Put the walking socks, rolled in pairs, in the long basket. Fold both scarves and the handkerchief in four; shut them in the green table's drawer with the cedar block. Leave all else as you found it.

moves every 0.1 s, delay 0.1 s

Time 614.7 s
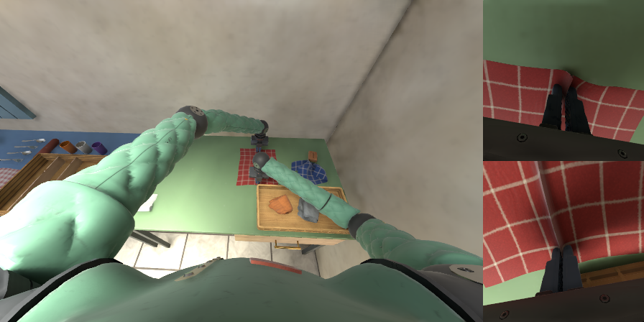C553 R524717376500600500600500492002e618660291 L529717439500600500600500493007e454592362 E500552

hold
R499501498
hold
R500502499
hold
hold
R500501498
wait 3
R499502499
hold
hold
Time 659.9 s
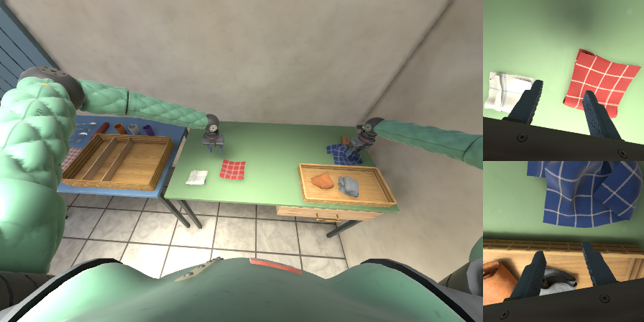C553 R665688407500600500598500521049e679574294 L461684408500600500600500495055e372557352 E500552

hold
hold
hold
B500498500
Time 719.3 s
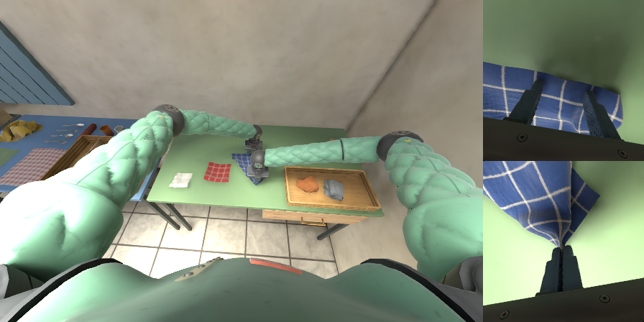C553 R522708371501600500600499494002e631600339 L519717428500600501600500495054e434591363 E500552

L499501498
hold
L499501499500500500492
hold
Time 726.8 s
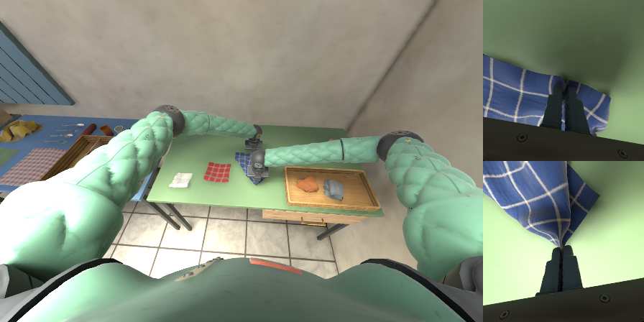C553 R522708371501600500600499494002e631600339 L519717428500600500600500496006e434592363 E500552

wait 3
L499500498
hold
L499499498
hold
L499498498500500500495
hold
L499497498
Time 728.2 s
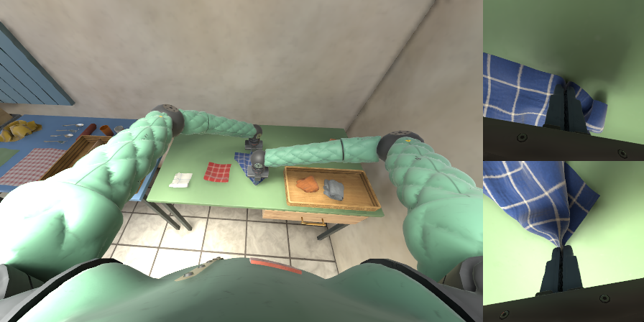C553 R522708371501600500600499494002e631600338 L519716427500600500600500496002e433591363 E500552

hold
hold
R499496498 L499494499
R499494497501499500500 L499490499
R499491496 L499486499
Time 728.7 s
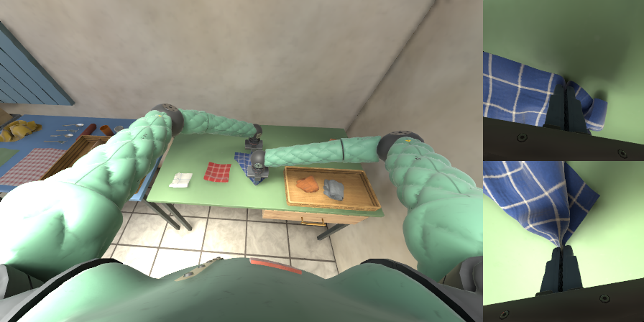C553 R521707371500600500600500494002e631599338 L519714427500600500600500496002e432590363 E500552

R498489494 L499482498
R498486493500499500500 L499479499
R498484493 L500478498e504493502
R498483493500499500500 L501477498500499500500e504492502
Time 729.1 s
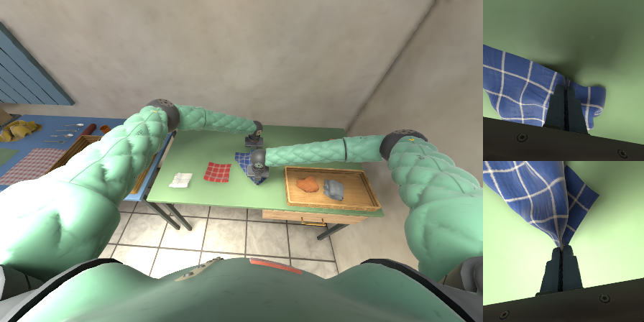C553 R521703369500600501600500496002e633597338 L519708427500600500600500496002e429585364 E500552

R498483493500498500500 L501476498e503492502
R498484494 L500478497500499500500
R497483494500499500500 L500476497500499500500
R497483493500499500500 L500477496500498500500
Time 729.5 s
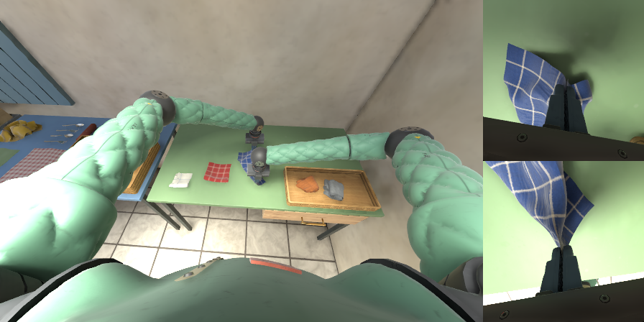C553 R521696366500600501600500498002e634594338 L520698427500600501600500497002e427578366 E500552

R497482492e500493503 L500477495
R498482492500499500500e499491504 L500477495500499500500
R498481492 L501477495
R499481492 L502479495e504493501
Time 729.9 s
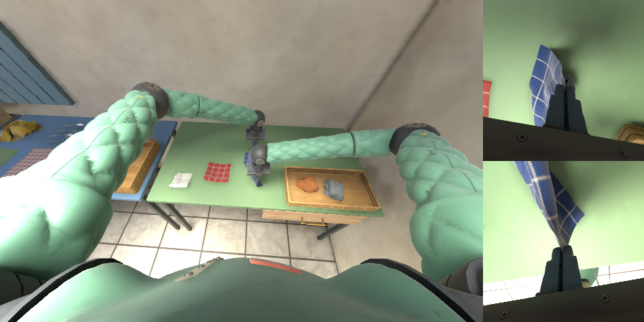C553 R520689364500600501600500499002e636590339 L520689425500600500600500499002e424572366 E500552

R499480492 L502478495500501500500e503492501
R500479492500501500500 L502478493e502494501
R500480492 L502479493500501500500e503496501
R500480492500502500500 L503480493500501500500e504496501
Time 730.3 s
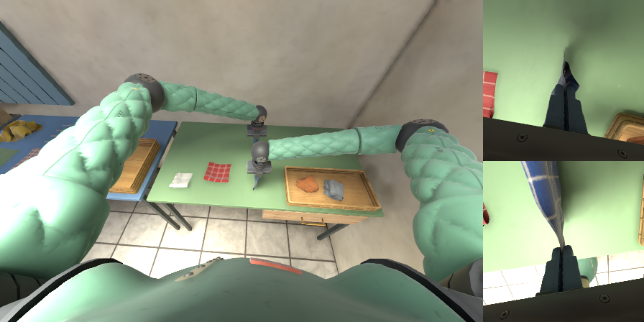C553 R520680361500600501600501498002e638586338 L521680423500600501600500498002e422566367 E500552

R500482492 L503483493500501500500e505498501
R500486493 L502486494500501500500e506500501
R499489496 L501489496
R499493497 L500494497
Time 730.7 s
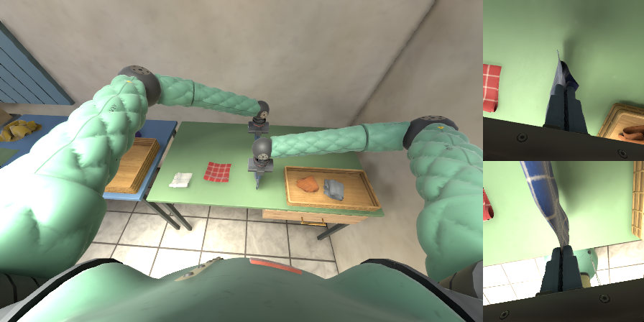C553 R521674358499600501600501497002e640584338 L523674421500600501600500497002e421562367 E500552

hold
hold
hold
hold
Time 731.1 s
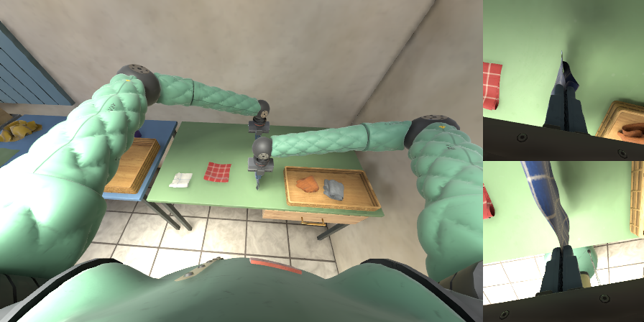C553 R521673358500600501600501497002e640584338 L523673421500600500600500496002e421562367 E500552

hold
hold
hold
hold
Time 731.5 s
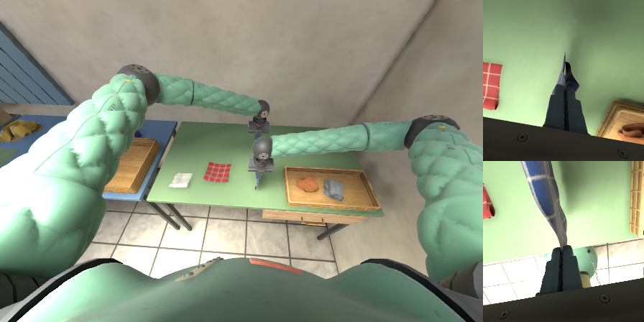C553 R521673358499600501600501497002e640584338 L523673421500600500600500496002e421562367 E500552

hold
hold
hold
hold
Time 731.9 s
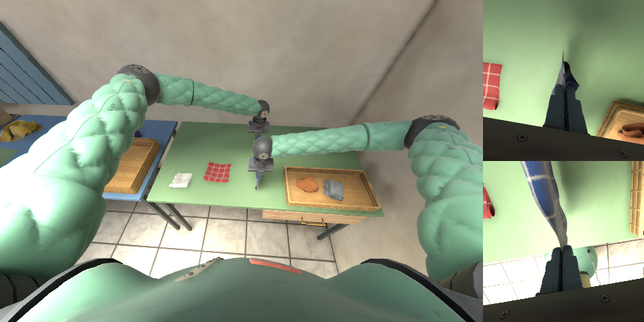C553 R521673358500600501600501497002e640584338 L523673421500600500600500496002e421562367 E500552

hold
hold
hold
hold
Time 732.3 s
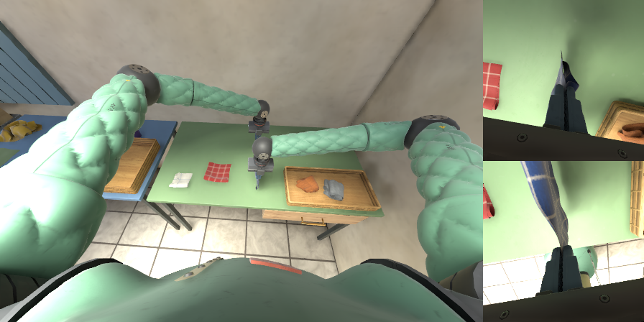C553 R521673358500600501600501497002e640584338 L523673421500600500600500496002e421562367 E500552

hold
hold
hold
hold
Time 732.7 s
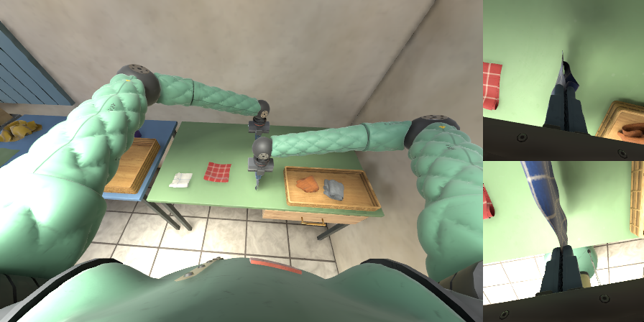C553 R521673358500600501600501497002e640584338 L523673421500600500600500496002e421562367 E500552

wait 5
R505499495 L506498495
R512499490500501499500 L513498491
R519499485 L520499485500501500500
R523499482 L524499482
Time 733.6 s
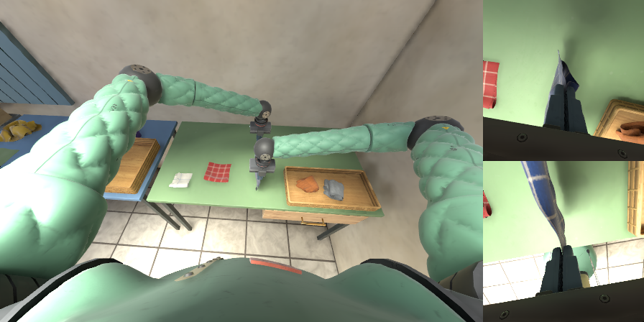C553 R525673355500600501600500496002e645584334 L527673418500600500600500496002e425563367 E500552

R526500480499500500500 L526499479e526507502
R525500479e521495482 L526499479e526506501
R523501479e520495482 L524500480e524508500
R519501481e517498483 L520502481e521510500
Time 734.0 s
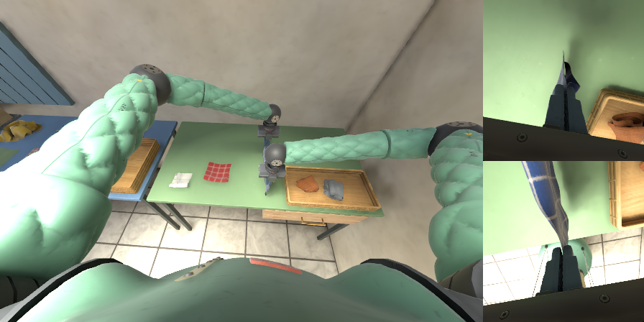C553 R535674348500600500600500496002e654582326 L538674410500600500600500496002e432563369 E500552

R516502482e514499485 L517502483
R514503483500501499500 L515502483500501500500
R512503485 L513501485
R511503485 L511502486
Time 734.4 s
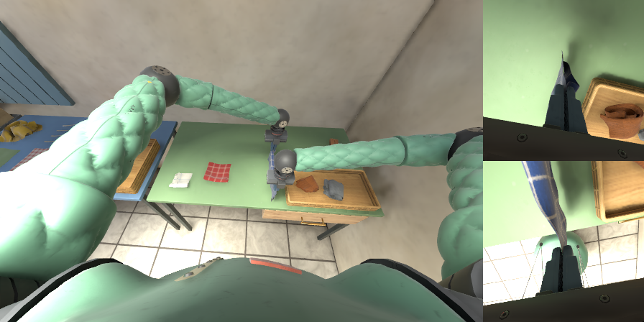C553 R542675341500600500600500495002e660582320 L546675403500600500600500495002e437564369 E500552

R509503487 L510503487
R507503488 L508503488
R505504490499501500500 L505503490
R503504491 L503504491
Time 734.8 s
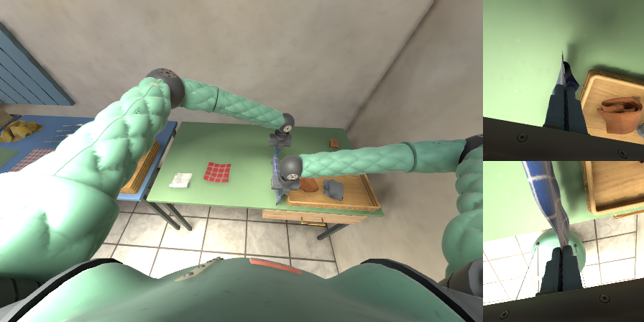C553 R546677336500600500600500495002e663582315 L550677399500600500600500495002e440566369 E500552

R502505493 L502505493500501499500
R501505494 L501505495
R500505496 L501505496
R499505497500500499500 L500505497500500499500
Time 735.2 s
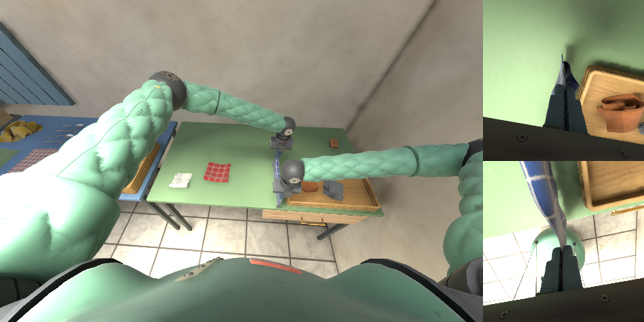C553 R547680334500600499600500494002e664584314 L551680396500600500600500494002e440568368 E500552

R495508498500500496500 L495507498500500497500e499509499
R490511499500500494500e480508521 L489510500500500494500
R485512500500500493500 L485511501500500493500
R482511500500500493500 L482511500499500493500
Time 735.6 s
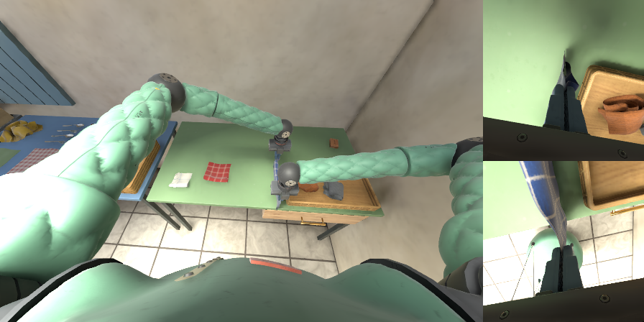C553 R545684334506600499600494494002e656587321 L548684396506600500600494494002e434570368 E500552

R481510500499500493500 L482509499499500493500
R482507499499500494500 L483507499500500493500
R483506499500500494500 L483506500500500494500
R483506499500500494500 L483506500500500494500
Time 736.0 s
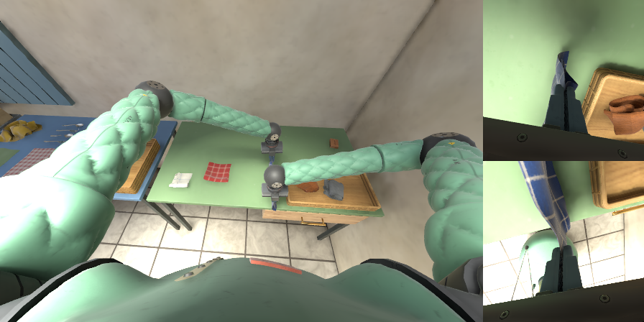C553 R538688334516599498599484494002e646593330 L542688396516599499599484494002e424575366 E500552

R483507500500500494500 L483506499500500494500
R484508500500500494500e472508518 L483507500500500494500e482513495
R484508500500500494500 L484509500500500494500
R484509500500500494500 L485510500500500494500
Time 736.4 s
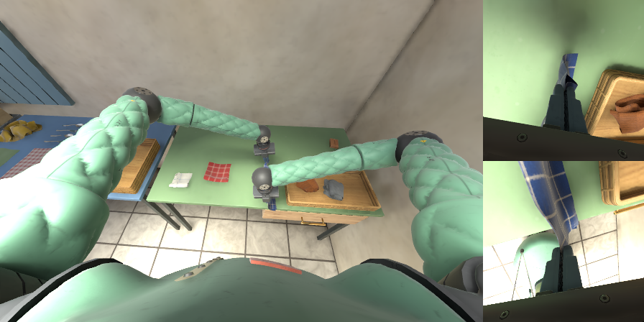C553 R532692334524597498597476494002e634597337 L535692397524597499597476494002e414579364 E500552

R485511499500500494500 L484511500499500494500
R486510500500500494500 L486509500499500494500
R491506499 L491505499500500496500
L497501498
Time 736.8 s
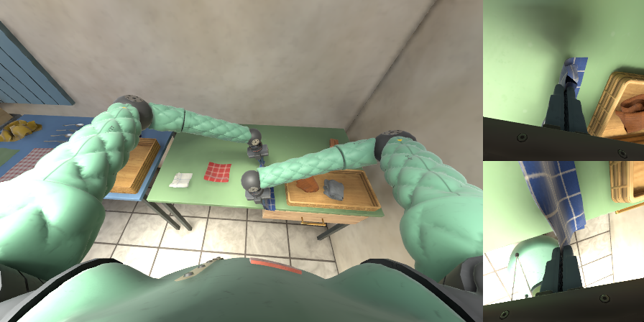C553 R526697334533595498594467494002e625602341 L530697397532595498594468494002e407584361 E500552

R500499498500500500500
hold
hold
hold
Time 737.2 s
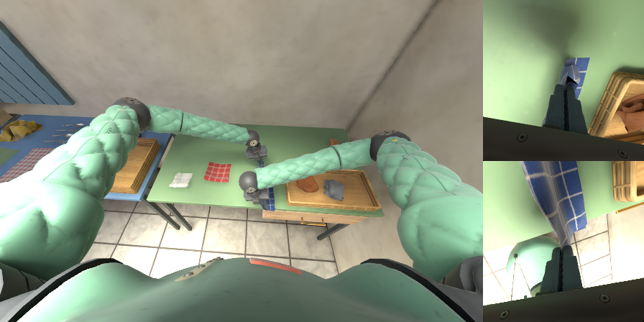C553 R526697334533594498594467494002e625602342 L530697397533595498594467494002e406584361 E500552

R499499500
hold
hold
R499499499
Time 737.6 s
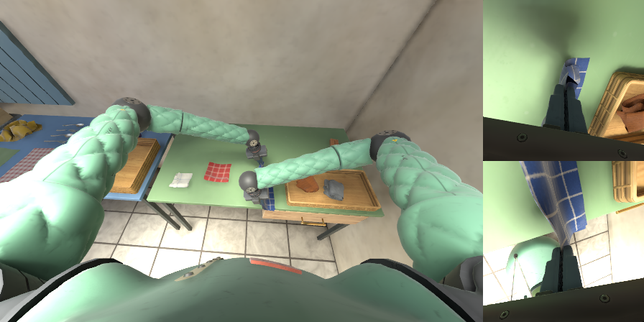C553 R526697334533594498594467494002e625602341 L530697397533595498594467494002e407584361 E500552

hold
hold
R493503499500500497500 L493503499500500498500
R487508499500500495500 L487508500500500496500
R484511500500500495500e473508511 L483511500500500494500e486516492
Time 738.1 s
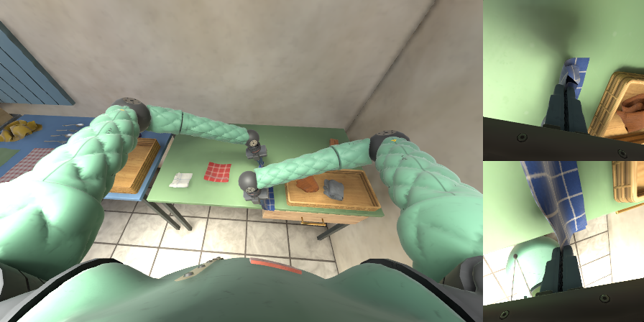C553 R524698335535594498594465494002e620604343 L527698397534594498594466494002e403586360 E500552

R484511500500500495500 L484511499500500494500
R485510500499500495500 L485511499500500495500
R486510499499500495500 L486511500500500495500
R486510499500499495500 L486509500500499494500
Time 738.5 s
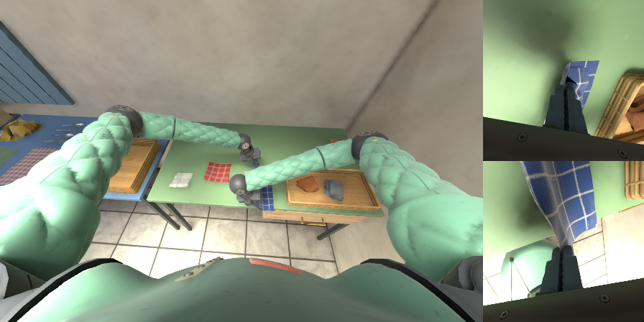C553 R518703335542591497591458494002e610608346 L522703397541591498591458494002e397591356 E500552

R485510499500499495500 L485509499500499495500
R484508500500500495500 L484508500500500495500
R483508500500500495500 L484508500500500495500
R483507500500500495500 L483507500500500494500
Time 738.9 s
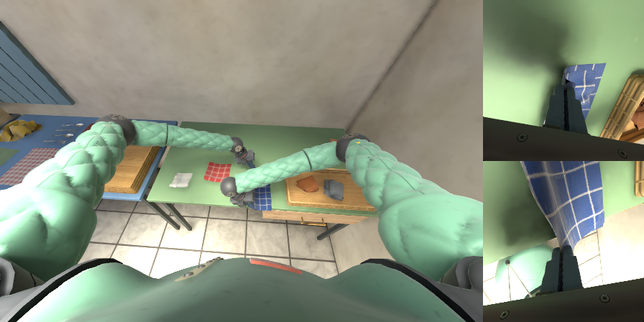C553 R512708335549587497587451495002e599612349 L515708398548587497587451495002e389596351 E500552

R483507500500500495500 L483507499500500495500e489516488
R484506500500500495500 L483505500500500496500e490514489
R483505500500500496500 L484504500500500496500e490514489
R485504500 L485504500
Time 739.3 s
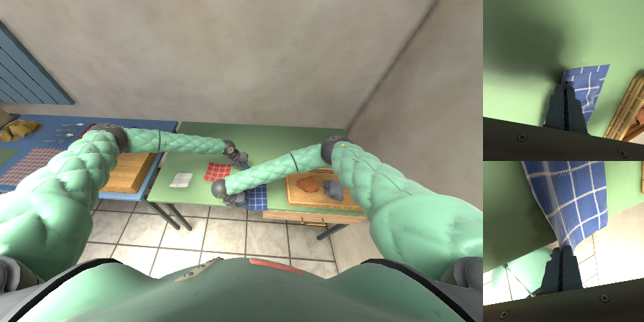C553 R505711336555584496584445495002e590616349 L509711398554584497584446495002e384600347 E500552

R486503500500500498500e480503503 L486503500500500498500
R489502500 L490502499
R493501500 L492501499500500499500
R497500499 L497499499
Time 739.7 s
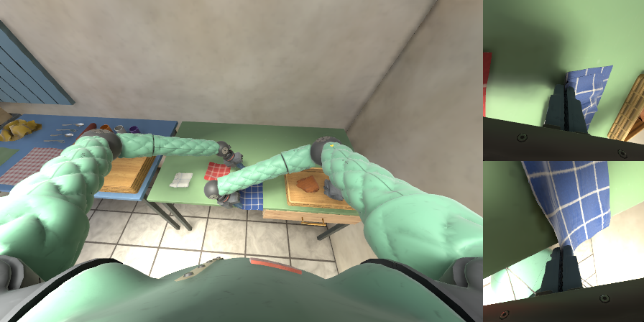C553 R499713336557582496582442495002e582617350 L503713399557582497582443495002e378603343 E500552

hold
hold
hold
hold
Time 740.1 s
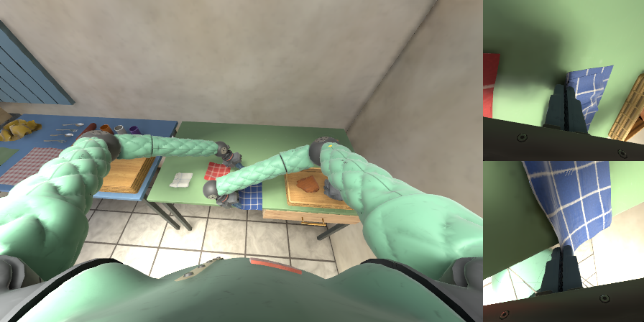C553 R498713336557582496582443495002e581617350 L502713399557582497582443495002e378603342 E500552

L502499499
R502499499
hold
hold
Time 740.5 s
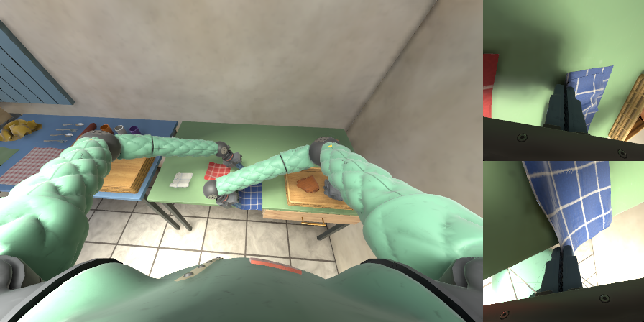C553 R499713336557582496582443495002e582617350 L502713399557582497582443495002e378603342 E500552

hold
R503498499500500500510 L504497499500500500510
R505497498500500500517 L506496499499500500517
R505496498 L506495499
R503495499501500500523 L503495499500500500521
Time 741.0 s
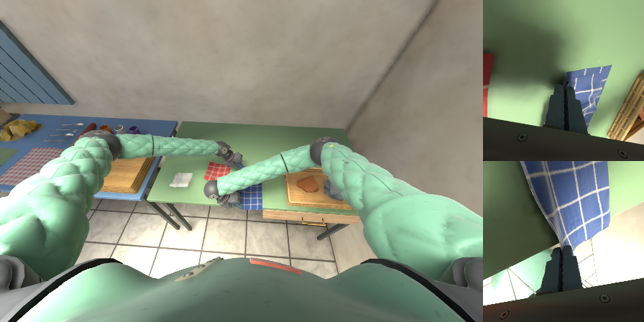C553 R500713336557582496582443495004e583617350 L503713399557582496582443495005e379603343 E500552

R498494500e493493505 L499494499
R494493499500500500503e488489508 L494493499500500500504
R490491500e488492506 L490491499500500501500
R488491500500500502500e491496503 L488490500500500502500
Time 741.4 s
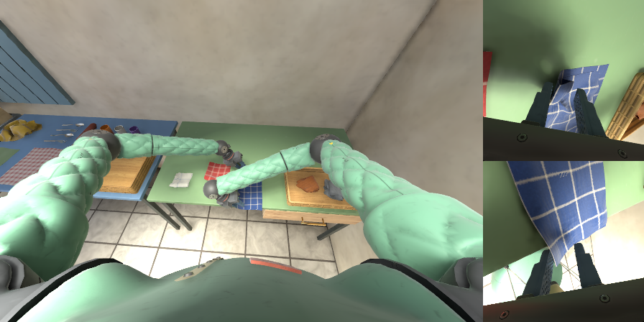C553 R498711336557582497582443495029e581614352 L502711399557582496582442495030e377602343 E500552

R489489500500500503500 L490489500500500504500
R491487500501500504500 L492488499501500505500
R494485500501500505500 L494485499501500505500
R496486499500500505500 L495484499500500504500
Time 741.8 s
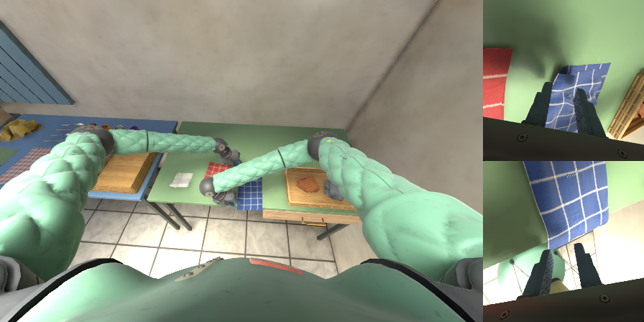C553 R493706336553584497584447495029e580612353 L498706399553585497585447495030e375595344 E500552

R497490499 L497489499500500503500
hold
hold
R501499499
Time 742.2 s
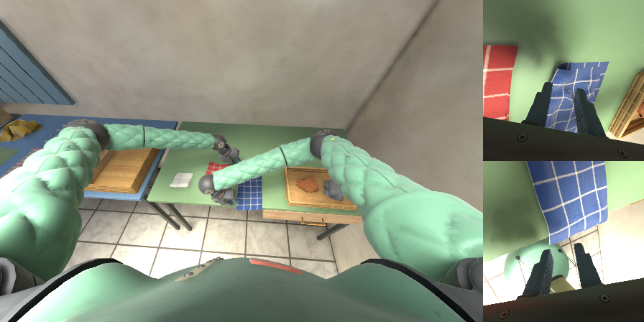C553 R492703337550586497586449495029e581611354 L496703399550587497586450495030e374593344 E500552

hold
R503497498501498501500 L501497497501502501500
R505495498501495502503 L501495496502505502500e506498504
R507494497500491503500 L501492496504507502500
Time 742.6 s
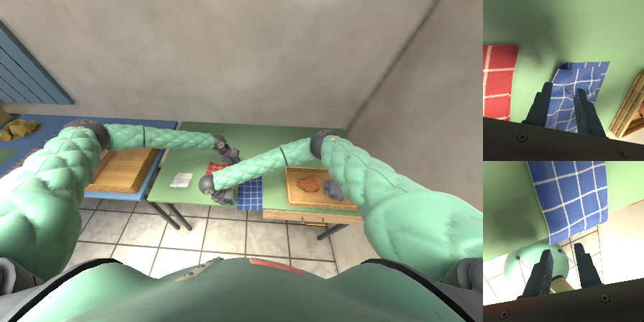C553 R493703336550587499587450496029e582610354 L496703399549587497587451493030e374591345 E500552

R508493497500488503500 L501490495506509502503
R509492497501487504500 L499490494507510503500
R510492497501486504500 L499489492507512504503
R511493496500485504500e513484505 L500490491507512504500
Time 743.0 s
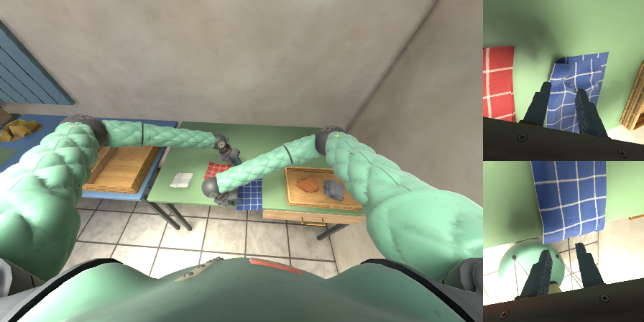C553 R496700336545589508588455512032e587606355 L496700397546589498586455477034e373587346 E500552

R511493496500485505503e513483505 L500489491507512504500
R510493496501485505500 L499490491507512504500e504491505
R510494495501485504500 L500491490507512504500e506491506
R509494495501485504500 L500492489507512504503
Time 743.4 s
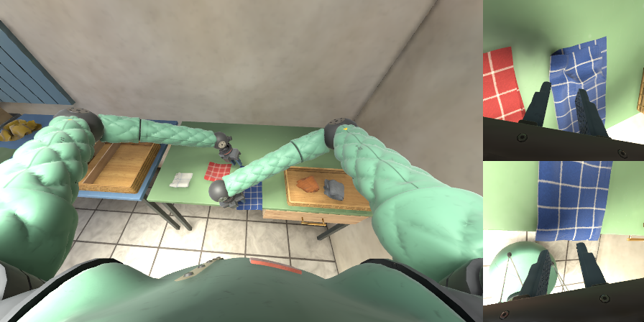C553 R500698334536592518586460532035e592598357 L495696394540592499582464457034e373582347 E500552

R509496495500485504500 L500493488507512504504
R509496496500485505500 L499493489507513504500
R510496495501485505504 L500494488507513503500
R509497494501485504500 L500495487507512503500
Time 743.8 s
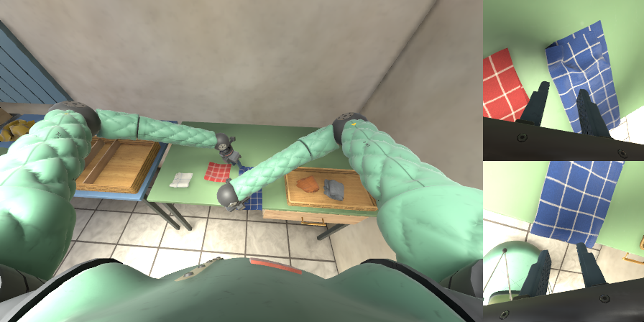C553 R503696333525594525580466550035e599594357 L494693389535594502574473439038e373578348 E500552

R509498495501485504505 L500496487507512504500e504493504
R509498495502486503500 L499497487508511504500e506493505
R511498495503487502500 L500498487509511504503
R511499495506488500500 L500499486511510504500
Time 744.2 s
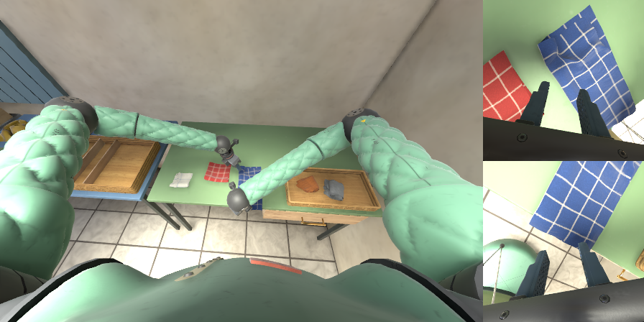C553 R507696331514594531568468566040e604589357 L494692384531595507564485424038e372575349 E500552

R511499494508489498500e506502497 L500499486512509505504
R511500494510490497500e511513492 L499500484512509505500
R512501494510490497503e517519487 L499500483512510505500
R513502493509490497500e519519486 L499499482512509504500
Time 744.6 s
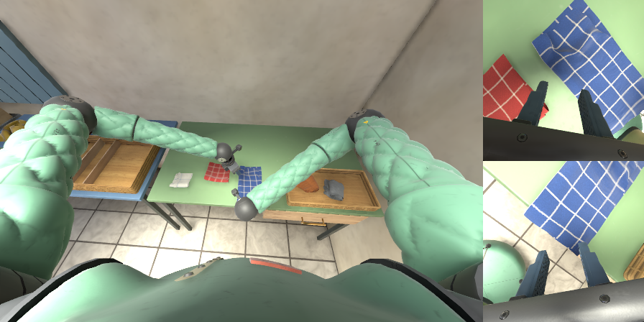C553 R512696329510589544556458571040e608594354 L493692379527594519553503415042e372576348 E500552

R514502493509489497504e520517485 L500499481512509504500
R513503492510489497500e520518484 L500500479512509505500
R511502493510491498500e518517484 L500500481512509504503
R507502495506494499500e512510490 L500500487507505502500
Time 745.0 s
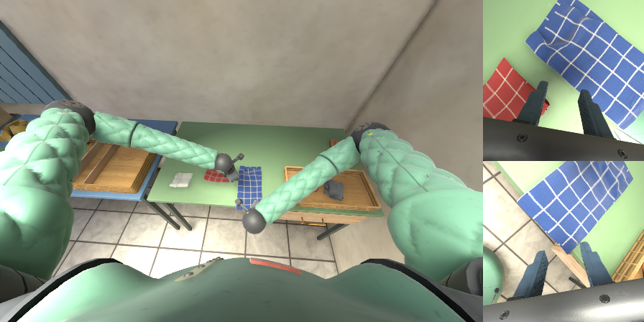C553 R517697327506582557543446573044e615603347 L493693371524591533539521411042e371579347 E500552

R503500498502498499500 L500499495502502501500
hold
L500499500500500500500
hold
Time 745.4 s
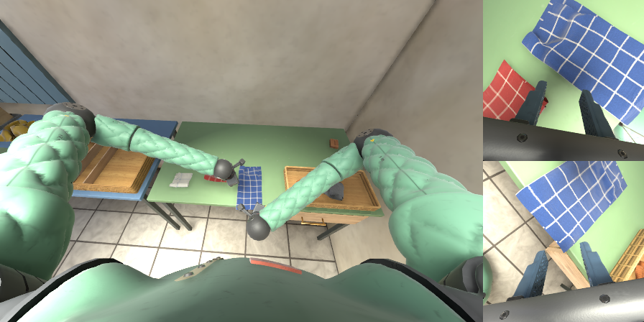C552 R518697326505580560540443572044e616604347 L493692369524590535536526410045e370580347 E500552

hold
hold
R504501496504495499500e509505493 L500499490505504502500
R508503493508491498503e516512485 L500500481511507504500
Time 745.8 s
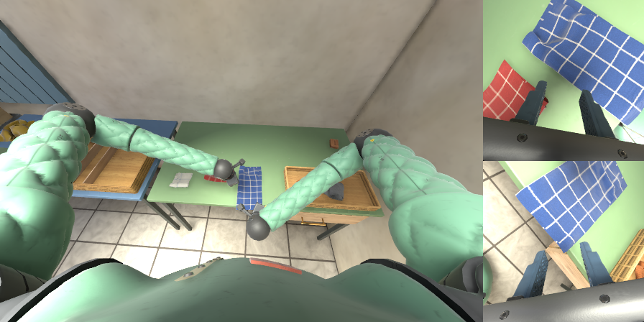C553 R518697326504579561539443572044e616604346 L493692369524590536536526410045e370580347 E500552

R511505492510490497500e519515482 L500501477513509504500
R511504493510490497500e519513482 L500500477512509504503
R509505493510489497500e520513481 L500500478512509505500
R508505494510489497500e520511481 L500501478513509505500
